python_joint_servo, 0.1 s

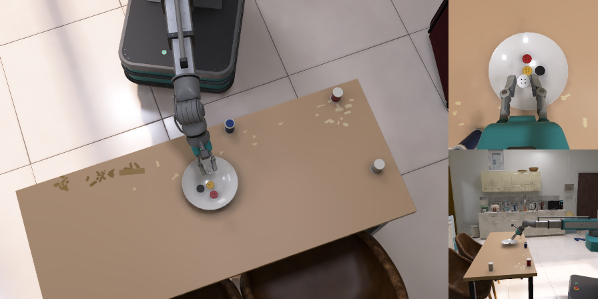R joints -14 108 101 14 -48 160, 836 236 822, 61 34 -72, 48 -88 0, 24. Torso joints 463. Camera 1360 360 2656, -31 -4 -95, -13 99 -1
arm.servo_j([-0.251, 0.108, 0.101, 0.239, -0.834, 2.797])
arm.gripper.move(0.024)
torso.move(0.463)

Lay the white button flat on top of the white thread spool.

arm.servo_j([-0.284, 0.104, 0.097, 0.291, -0.761, 2.754])
arm.gripper.move(0.019)
